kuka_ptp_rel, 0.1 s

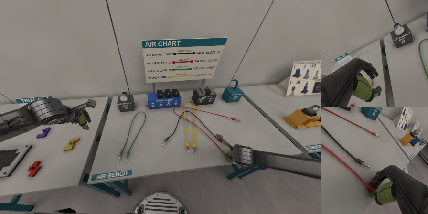R joints 74 71 -118 124 -154 77 -54, 352 -365 15, -3 3 -100, 64 -76 -4, 9, tips 16 34 124, 24 58 125, 7 58 125, -10 43 56, -22 42 51. L joints 92 86 -95 133 52 -80 81, 395 376 206, -1 0 -100, -86 -50 1, 27, tips 15 -26 124, 23 -68 125, 6 -68 125, -10 -40 66, -21 -39 60. Torso joints 457. Base. Camera 103 4 629, 71 4 -70, 5 -100 0

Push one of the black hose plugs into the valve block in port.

R: GRIP(12.5)
R: SET_thumb({thumb_x -0.1, thumb_y -2.6, thumb_z 0.2})
R: SET_index({index_x -0.1, index_y 2.1, index_z 0.3})
R: SET_middle({middle_x 0.5, middle_y 2.0, middle_z 0.0})
L: GRIP(27.3)
